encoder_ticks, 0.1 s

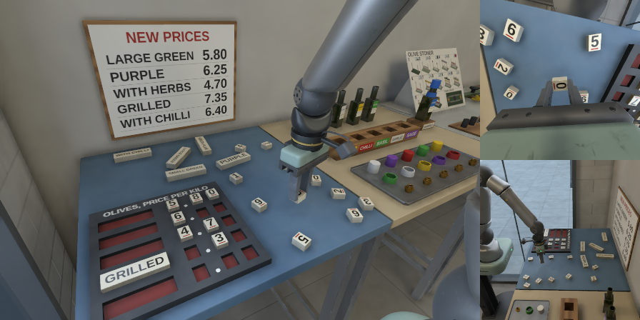R joints 10 13 -3 130 1 37 -28, 402 -84 58, 0 -1 -100, -25 97 -1, 29. Torso joints 475. Base. Camera 53 264 413, 76 -42 -50, -47 -88 2
2165,2199,2014,3524,2056,2466,1730,29,475,0,0,2048

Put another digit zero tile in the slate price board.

2080,2197,1986,3523,2075,2473,2020,19,475,0,0,2048
